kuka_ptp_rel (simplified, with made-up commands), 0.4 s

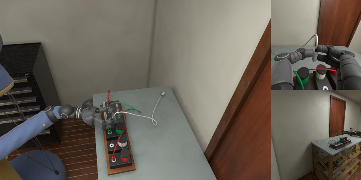R joints -40 6 22 135 54 -24 92, 290 -727 226, 39 -92 -8, -92 -39 5, 6, tips 0 -16 158, 15 11 160, -15 14 160. Torso joints 892. Base. Camera -281 -1120 1056, 66 33 -67, 47 -88 3

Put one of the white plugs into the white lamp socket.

PTP_REL {A1 -9.52, A2 -6.07, A3 -3.00, A4 -0.38, A5 0.58, A6 9.41, A7 6.29}
GRIP(0.0)
